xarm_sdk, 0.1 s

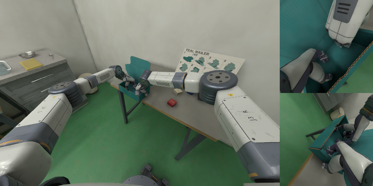R 657 33 827, 16 -40 -90, 51 81 -27, 14, tips 15 30 124, 24 59 125, 6 59 125, -9 40 66, -22 39 59. L 726 154 818, -3 2 -100, -66 75 3, 44, tips 14 -17 125, 24 -76 125, 6 -77 125, -10 -40 67, -22 -39 59. Base. Head 6 44. Camera 126 8 1343, 72 8 -69, 11 -99 0
right.set_servo_cartesian([656.7, 32.6, 826.6, -163.3, 19.9, 153.5])
right.set_gripper_position(123)
right.move_thumb(15.0, 30.4, 124.0)
right.move_index(23.8, 59.5, 125.1)
right.move_middle(6.3, 59.2, 124.9)
right.move_ring(-9.5, 40.0, 65.9)
right.move_little(-21.5, 39.0, 59.5)
left.set_servo_cartesian([726.2, 154.2, 818.3, 178.1, -0.4, -138.5])
left.set_gripper_position(392)
left.move_thumb(14.5, -17.2, 124.8)
left.move_index(23.9, -76.2, 125.3)
left.move_middle(6.2, -76.8, 125.2)
left.move_ring(-10.1, -40.5, 66.6)
left.move_little(-21.5, -38.7, 59.3)
base.move(0.0, 0.0, 0.0)
head.move(6.4, 43.6)

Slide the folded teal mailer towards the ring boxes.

right.set_servo_cartesian([659.2, 33.5, 823.4, -163.1, 19.7, 153.5])
right.set_gripper_position(113)
right.move_thumb(15.1, 28.1, 124.4)
right.move_index(23.8, 55.8, 125.5)
right.move_middle(6.3, 55.0, 125.6)
right.move_ring(-9.5, 39.9, 66.3)
right.move_little(-21.4, 38.9, 59.9)
left.set_servo_cartesian([723.5, 156.9, 798.6, 175.6, -1.4, -138.6])
left.set_gripper_position(454)
left.move_thumb(14.6, -17.3, 124.8)
left.move_index(23.9, -78.7, 125.4)
left.move_middle(6.5, -89.5, 129.1)
left.move_ring(-10.2, -40.7, 66.5)
left.move_little(-21.3, -38.6, 59.3)
base.move(0.1, -0.1, 0.0)
head.move(6.4, 43.5)
